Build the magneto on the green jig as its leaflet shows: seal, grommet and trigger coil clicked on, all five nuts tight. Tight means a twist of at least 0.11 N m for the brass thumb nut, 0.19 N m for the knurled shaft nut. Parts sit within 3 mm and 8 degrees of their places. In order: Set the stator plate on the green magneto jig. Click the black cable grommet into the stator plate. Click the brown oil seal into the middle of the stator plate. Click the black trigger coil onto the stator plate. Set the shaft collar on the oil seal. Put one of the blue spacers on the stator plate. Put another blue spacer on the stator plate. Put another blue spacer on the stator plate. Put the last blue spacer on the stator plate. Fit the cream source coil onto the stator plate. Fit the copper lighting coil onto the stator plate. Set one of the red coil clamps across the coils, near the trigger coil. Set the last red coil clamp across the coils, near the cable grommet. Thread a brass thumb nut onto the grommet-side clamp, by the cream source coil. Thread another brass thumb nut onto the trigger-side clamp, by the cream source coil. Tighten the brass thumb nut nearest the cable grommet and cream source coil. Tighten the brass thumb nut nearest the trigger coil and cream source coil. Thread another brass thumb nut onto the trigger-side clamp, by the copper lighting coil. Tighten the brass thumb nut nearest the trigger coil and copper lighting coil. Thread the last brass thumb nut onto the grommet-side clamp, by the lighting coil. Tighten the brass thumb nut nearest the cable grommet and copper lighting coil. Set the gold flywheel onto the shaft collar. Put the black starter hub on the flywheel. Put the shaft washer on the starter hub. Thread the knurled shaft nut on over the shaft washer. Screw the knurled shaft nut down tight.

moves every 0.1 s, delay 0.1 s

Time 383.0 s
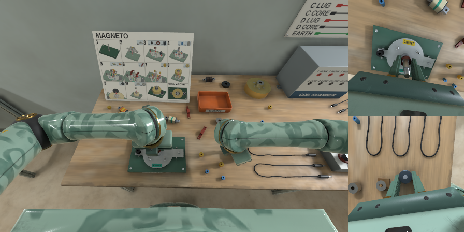C555 R559629293541591510525500403030e608567278 L484621294500599514600500499027e412576287 E500555

L500509499
L500509500
L499508500
L499511500
hold
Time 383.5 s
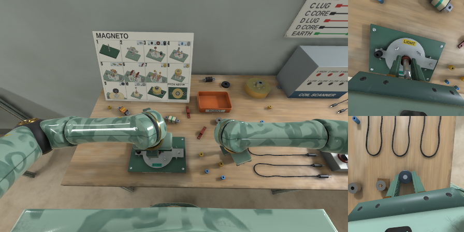C555 R559629294541591511525500403030e608568279 L484623294501599515600500498027e412578286 E500555

hold
L500507501
L500503501
L500499501
L500495501
hold
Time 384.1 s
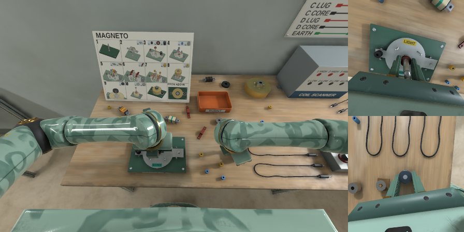C555 R559628293541591511525500403030e608567278 L484623293500599514600500499027e412577286 E500555

L500496500
hold
hold
L500500500
L500502501500500500511
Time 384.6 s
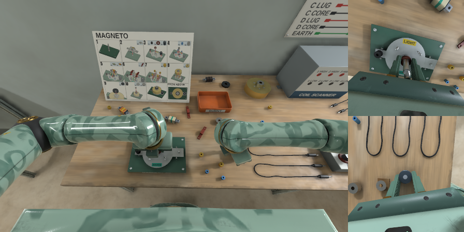C555 R559629294541591511525500403030e608567278 L484622293500599514600500499027e412577286 E500555

hold
hold
L500500499
R500497500500499500500 L500498499
R497482502500489500500 L500484499
R492467505500477500500e503487505 L500468499e502478515
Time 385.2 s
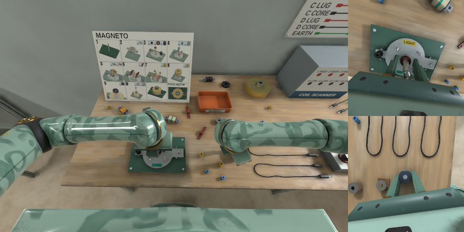C555 R559627294540591512528500404030e609566279 L484622293500599514600500499038e412575287 E500555

R481467512500467500500e497487510 L500461499e503470519
R470476519500459500500e491495511 L498460500e502466519
R461487524500457500500 L489464508502498500500e493468512
R455494524500457500500 L479472516504496501500e482475503
R450498518501457501500 L470489523506494501500
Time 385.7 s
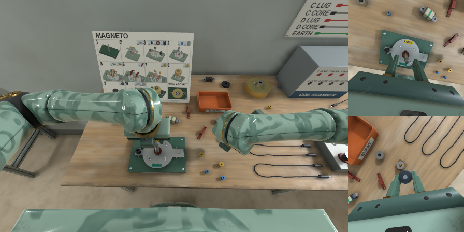C555 R544614303523591534584499445030e603567283 L481601296500599517600500501038e408559294 E500555

R446499509501455502500 L463504529508493500500
R447500496500456501500 L461514530508493501500
R449500485500457501500 L461518530508493501500
R453501477500456501500 L462521530507493501500
R457503474500456502500 L462522529507494502500
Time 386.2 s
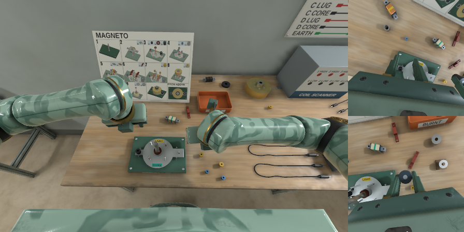C555 R516614302490591540597499526030e593576284 L461606312496596529599500514038e391566280 E500555

R466509478500463502500 L463523529508494502500
R475514483500473501500 L465525528508493502500
R487510490500485501500 L471527523507495501500
R496503496 L477527517505497501500
R500500499 L488516509
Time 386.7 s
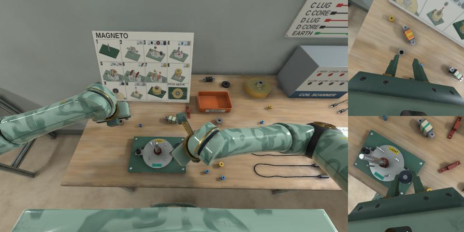C555 R502618293470590530571500570030e591579283 L443620326490591540597500524038e384571269 E500555

hold
hold
L500500499
hold
hold
